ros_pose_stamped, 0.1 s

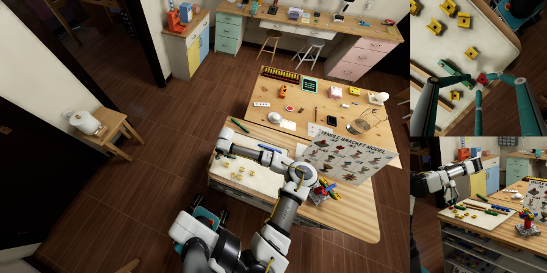R 506 111 61, 0 -1 -100, -33 94 0, 43, tips 0 -28 200, 24 14 200, -24 14 199. Base. Camera 138 29 1006, 41 24 -88, 50 -87 0
pose: {position: {x: 0.5063, y: 0.1114, z: 0.0611}, orientation: {x: 0.167, y: -0.986, z: 0.003, w: 0.001}}
gripper: {position: 0.0432}
thumb: {thumb_x: 0.0000, thumb_y: -0.0278, thumb_z: 0.1996}
index: {index_x: 0.0242, index_y: 0.0141, index_z: 0.1997}
middle: {middle_x: -0.0243, middle_y: 0.0143, middle_z: 0.1995}
base: {forward: 0.0000, left: 0.0000, turn_left: 0.000}

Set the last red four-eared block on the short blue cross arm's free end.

pose: {position: {x: 0.5055, y: 0.1154, z: 0.0542}, orientation: {x: 0.163, y: -0.987, z: 0.002, w: 0.002}}
gripper: {position: 0.0433}
thumb: {thumb_x: 0.0000, thumb_y: -0.0274, thumb_z: 0.1996}
index: {index_x: 0.0247, index_y: 0.0139, index_z: 0.1998}
middle: {middle_x: -0.0248, middle_y: 0.0146, middle_z: 0.1995}
